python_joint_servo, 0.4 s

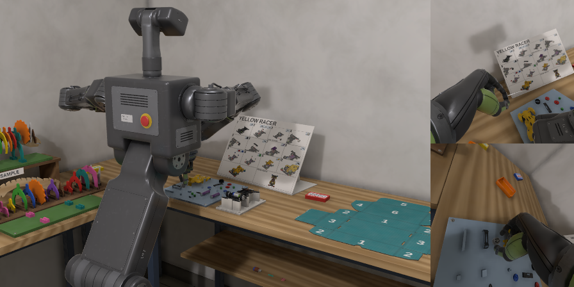R joints 89 -9 -129 93 37 -36 82, 371 165 30, 4 -4 -100, 53 85 -1, 15, tips 15 26 124, 16 68 125, 6 43 74, -10 40 66, -21 39 60. L joints 48 78 -65 125 40 -25 65, 464 218 205, 25 -44 -86, -93 15 -35, 8, tips 15 -31 124, 15 -62 125, 7 -45 62, -10 -43 56, -22 -41 51. Torso joints 459. Base. Camera -1182 -1092 664, 80 56 -23, 57 -82 0
right.servo_j([1.555, -0.159, -2.251, 1.615, 0.643, -0.632, 1.425])
right.gripper.move(0.015)
right.move_thumb(0.015, 0.026, 0.124)
right.move_index(0.016, 0.068, 0.125)
right.move_middle(0.006, 0.043, 0.074)
right.move_ring(-0.010, 0.040, 0.066)
right.move_little(-0.021, 0.039, 0.060)
left.servo_j([0.836, 1.365, -1.126, 2.184, 0.695, -0.441, 1.127])
left.gripper.move(0.008)
left.move_thumb(0.015, -0.031, 0.124)
left.move_index(0.015, -0.062, 0.125)
left.move_middle(0.007, -0.045, 0.062)
left.move_ring(-0.010, -0.043, 0.056)
left.move_little(-0.022, -0.041, 0.051)
torso.move(0.459)
base.move(0.000, 0.000, 0.000)

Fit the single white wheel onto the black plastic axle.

right.servo_j([1.531, -0.134, -2.221, 1.622, 0.627, -0.661, 1.403])
right.move_index(0.015, 0.068, 0.125)
right.move_little(-0.022, 0.039, 0.060)
left.servo_j([0.844, 1.366, -1.124, 2.192, 0.706, -0.451, 1.123])
left.gripper.move(0.000)
left.move_thumb(0.016, -0.043, 0.120)
left.move_index(0.017, -0.050, 0.121)
left.move_little(-0.021, -0.041, 0.051)
torso.move(0.455)
